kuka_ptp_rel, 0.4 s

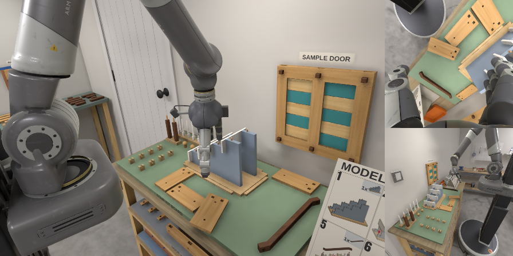R joints 10 17 16 130 -15 40 -53, 455 46 248, -1 4 -100, 62 78 2, 152, tips 0 -104 169, 30 102 171, 0 102 171, -30 102 171. Torso joints 881. Base. Camera 93 -557 647, 43 81 -41, 86 -50 -11

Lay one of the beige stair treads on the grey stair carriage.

PTP_REL {A1 4.47, A2 13.43, A3 -1.90, A4 1.29, A5 9.21, A6 -14.13, A7 5.92}
GRIP(151.9)
SET_thumb({thumb_x 0.0, thumb_y 1.1, thumb_z 0.8})
SET_index({index_x 0.0, index_y -2.6, index_z 1.3})
SET_middle({middle_x 0.0, middle_y -1.4, middle_z 1.1})
SET_ring({ring_x 0.0, ring_y -1.4, ring_z 1.1})
